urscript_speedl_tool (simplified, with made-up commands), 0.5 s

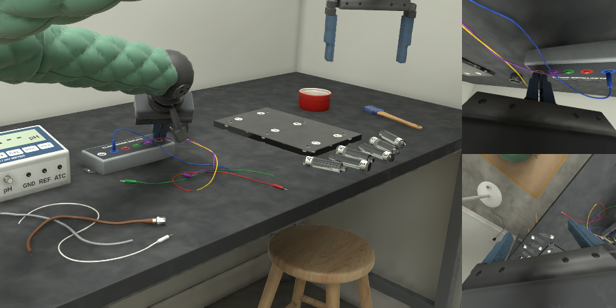R 228 174 993, 0 100 0, -100 0 -8, 110. L -135 392 1209, -16 74 65, -97 0 -24, 5. Camera 444, 1 34 94, 100 -4 0

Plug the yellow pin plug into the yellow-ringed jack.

right: speedl(in_tool([0.000, 0.000, 0.000, 0.00, 0.00, 0.00]), a=5)
right: rq_move(0)
left: speedl(in_tool([-0.002, 0.001, -0.001, 0.00, 0.00, 0.00]), a=5)
left: rq_move(221)
